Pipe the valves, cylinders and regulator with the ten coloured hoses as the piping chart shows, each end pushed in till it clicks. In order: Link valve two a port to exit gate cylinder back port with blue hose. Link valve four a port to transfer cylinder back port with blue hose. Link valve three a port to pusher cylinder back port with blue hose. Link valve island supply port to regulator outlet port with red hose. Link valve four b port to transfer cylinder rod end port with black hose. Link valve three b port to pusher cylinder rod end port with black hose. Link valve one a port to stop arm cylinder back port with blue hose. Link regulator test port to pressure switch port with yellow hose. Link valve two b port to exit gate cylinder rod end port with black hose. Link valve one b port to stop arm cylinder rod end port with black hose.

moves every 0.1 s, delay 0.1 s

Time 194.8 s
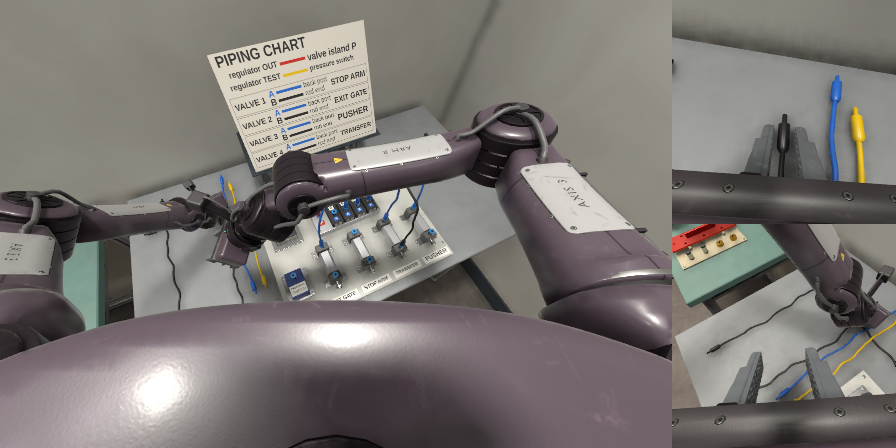C562 R436619299429570506509501600043e558561313 L385684373460564566586500552020e394575286 E500562

hold
hold
hold
hold
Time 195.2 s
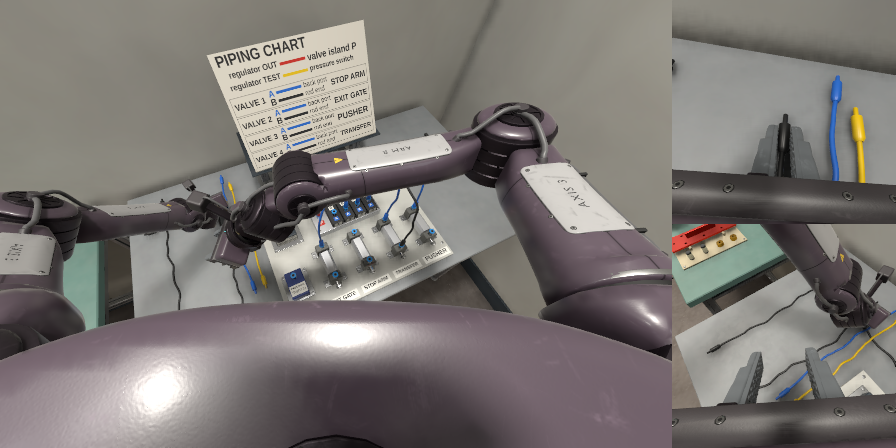C562 R436619299429570506509501600043e558561313 L385684373460564566586500552012e394575286 E500562

hold
hold
L507500489
L515498476
L522495462e484495485
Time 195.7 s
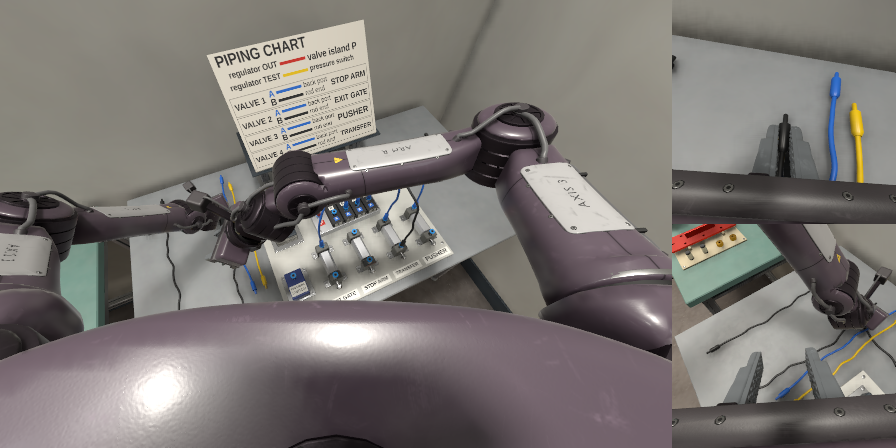C562 R436619299429570506509501600043e558561312 L387684370460564566586500552011e393574285 E500562

L525491455500500500500e482494481
L522480455500498497500
L516471459499496493500
L504461470498494488500
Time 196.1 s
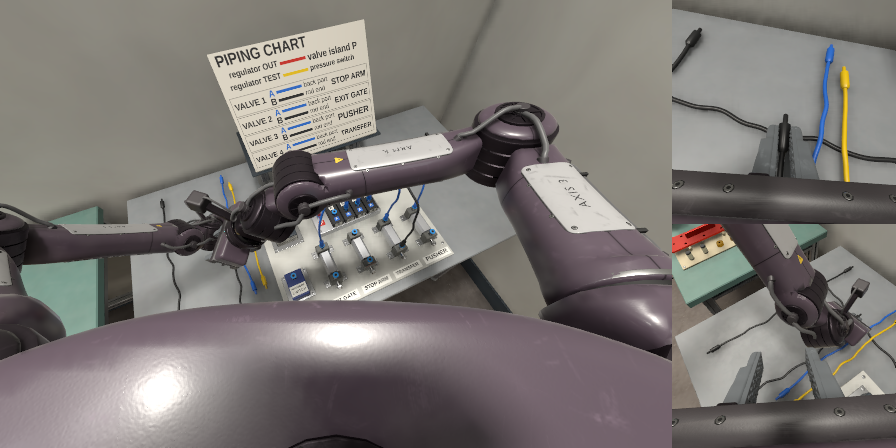C562 R436618299429570506509501600043e558560313 L397678352462566565585497553011e385570277 E500562

L495454481497492485500
L490450486497491484500
L489449487498491484500
L490448487498491483500
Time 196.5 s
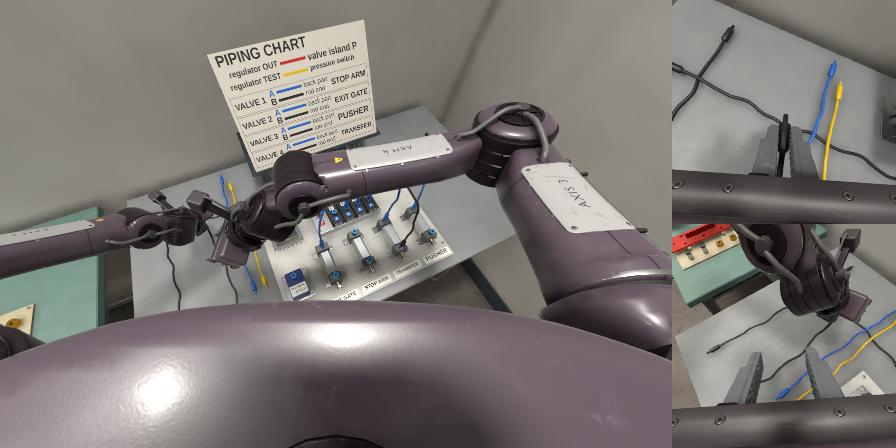C562 R436619299429570506509501600043e558561313 L395662344469575559577484562011e374558259 E500562

L490448487497491483500
L491450488497491484500
L494451489497491484500
L496452490497491483500
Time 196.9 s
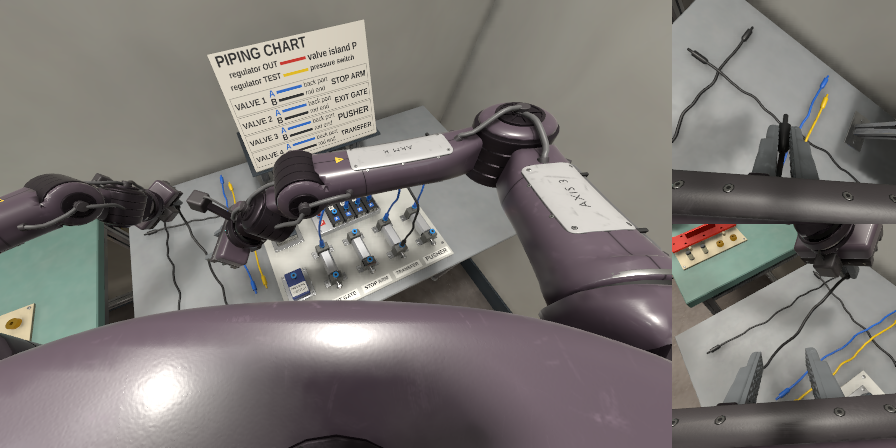C562 R436618299429570506509501600043e559561313 L390638339483583553560467573011e370550241 E500562

L498454492497491483500
L501455493497491483500
L503456493497491483500e501502492
L505457494497491483500e500503498
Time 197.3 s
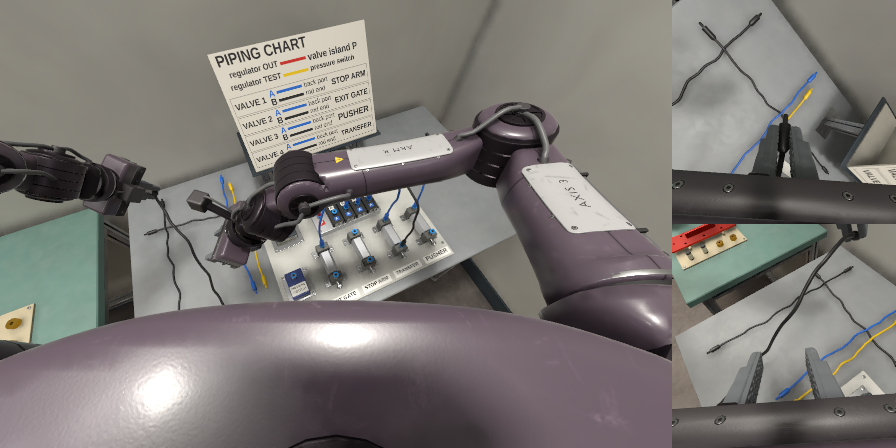C562 R436618299429570506509501600043e559560313 L390618336498588548540457581011e370547232 E500562

L507458495497491483500e501502501
L508459496497492484500e500501504
L509460497497492484500
L512461498497491483500
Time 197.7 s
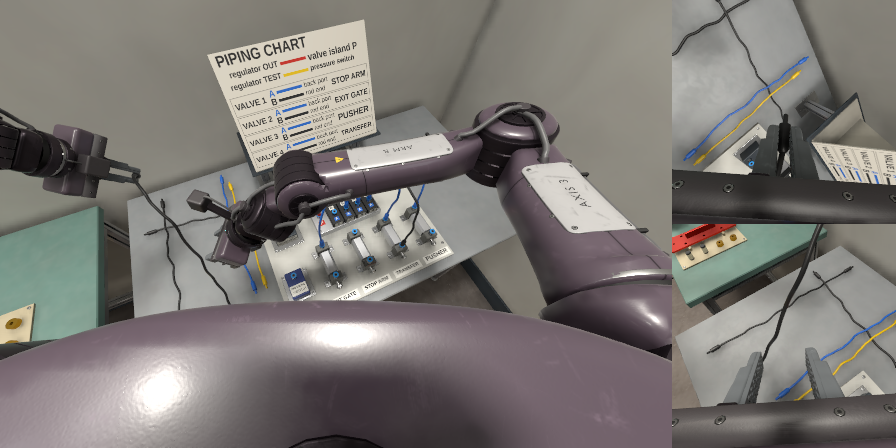C562 R436619299429570506509501600043e559560313 L392601334514588545518453586011e370549230 E500562

L513462499497491483500
L513462499497492483500
L513463499497492483500
L514463499497491484500
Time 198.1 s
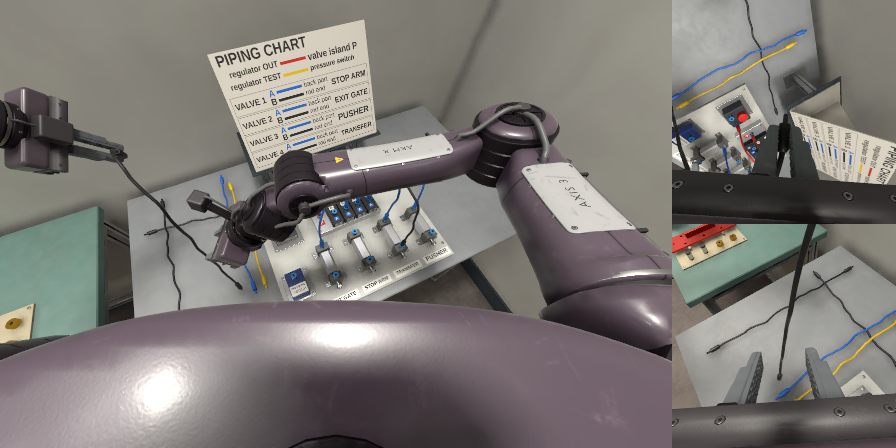C562 R436619299429570506509501600043e559561313 L397585334530584544494455589011e370548232 E500562

L514463499497491484500
L513463499498492484500
L513464499498492484500
L511472499498494487500
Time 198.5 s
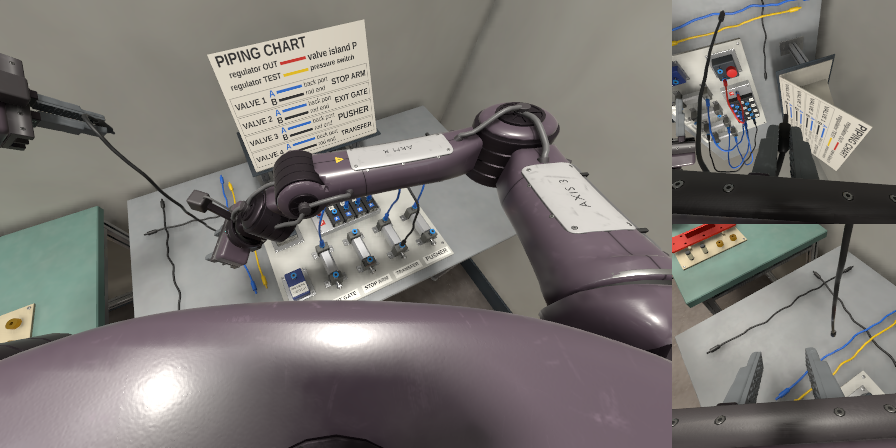C562 R436619299429570506509501600043e559560313 L402569334544577546472463588011e370547235 E500562

L508480499499496491500
L504489499
L502496499
L501499499500500500500
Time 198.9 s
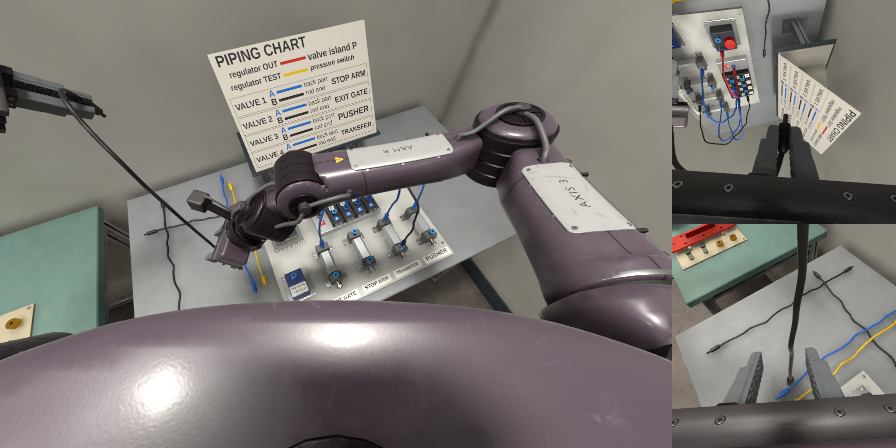C562 R436618299429570506509501600043e559560313 L405562334550572548463468587011e370547236 E500562

hold
hold
hold
hold
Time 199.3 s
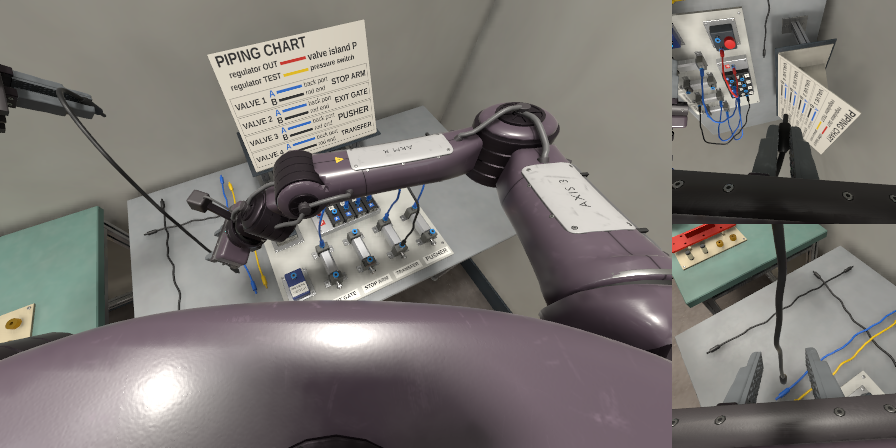C562 R436619299429570506509501600043e559560313 L405562334550572548463468587011e370547236 E500562

hold
hold
hold
hold
